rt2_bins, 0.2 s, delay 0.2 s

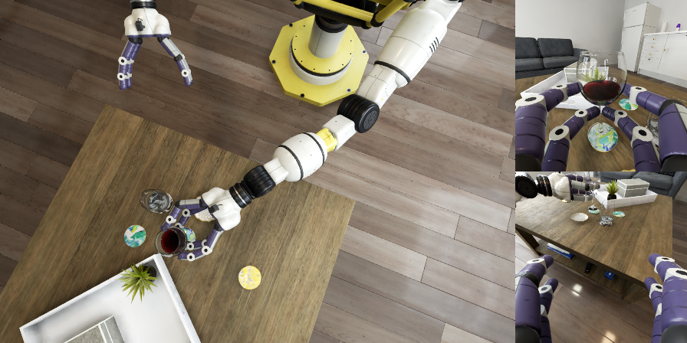R 711 -529 614, 75 32 -58, 44 -90 7, 202, tips 29 -117 235, 29 116 235, -29 116 235, -29 -116 235. L 1214 -222 597, 81 -56 -14, -57 -82 -1, 82, tips 29 54 234, 29 -54 234, -29 -14 234, -29 14 234. Camera 1098 26 1592, -19 -8 -98, -35 94 -1

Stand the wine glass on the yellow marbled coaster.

0 128 128 128 128 128 128 0 128 128 128 128 128 128 128 128 128 128 128 128 132 155 134 127 126 140 170 128 128 128 128 128 128 128 128 128 128 128 128
